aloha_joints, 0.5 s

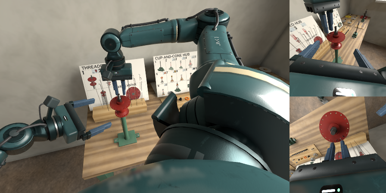R joints 122 72 -124 114 99 -83 -91, 392 -341 310, -2 2 -100, 77 64 0, 19. L joints 79 12 -98 93 -44 20 -75, 373 -209 314, -17 -92 -34, -94 25 -21, 110. Torso joints 485. Base. Head -55 43. Camera 76 -68 658, 42 -60 -68, -82 -57 0
[1.376, 0.207, -1.708, 1.618, -0.773, 0.354, -1.303, 1.00, 2.137, 1.252, -2.169, 1.992, 1.734, -1.451, -1.588, 0.17, 0.485, 0.000, 0.000, 0.000, -0.965, 0.750]

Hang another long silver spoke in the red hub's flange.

[1.375, 0.207, -1.707, 1.617, -0.773, 0.355, -1.304, 1.00, 2.158, 1.227, -2.133, 1.950, 1.775, -1.500, -1.605, 0.20, 0.485, 0.000, 0.000, 0.000, -0.964, 0.750]
